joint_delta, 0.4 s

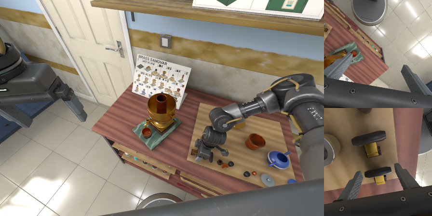R joints 78 38 -125 120 -49 -29 99, 363 -245 843, 4 9 -100, -89 45 0, 71. L joints 143 36 -95 138 -72 47 -162, 325 207 1302, 0 0 -100, 0 100 0, 110. Torso joints 846. Camera 127 -10 1538, 64 -9 -77, -13 -99 0

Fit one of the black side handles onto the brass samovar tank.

R496500500496503499495472
